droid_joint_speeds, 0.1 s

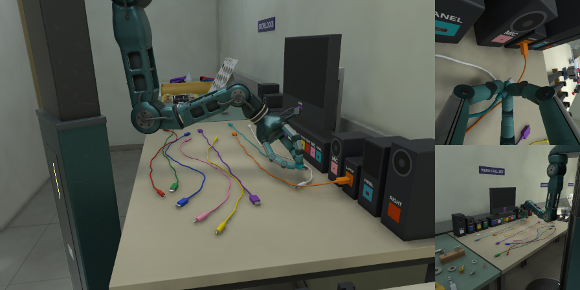R joints 44 -3 114 5 -68 90, 335 -357 910, -2 -80 -60, -87 -28 40, 9, tips 0 -15 152, 6 4 148, -13 8 152. Torso joints 722. Base. Camera -306 -849 1210, 58 75 -30, 79 -62 -3

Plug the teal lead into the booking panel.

[0.88, -0.05, 0.17, 1.00, -0.53, -1.40, 1.00, 0.000, 0.000, 0.000, 0.000, 0.000, 0.000, 0.000, 0.000, 0.000, 0.000, 0.000, 0.000, 0.00]
